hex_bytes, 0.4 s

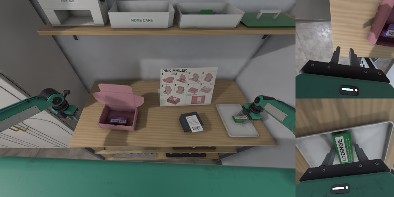R 699 756 397, 0 100 -1, 2 -1 -100, 61. L -455 630 333, 0 100 -1, 99 0 -12, 28. Base. Head 2 52. Camera 778, 0 79 61, 100 0 0

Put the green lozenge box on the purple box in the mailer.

7F97FA83280080080078F800800800800800800BE0800800800800800
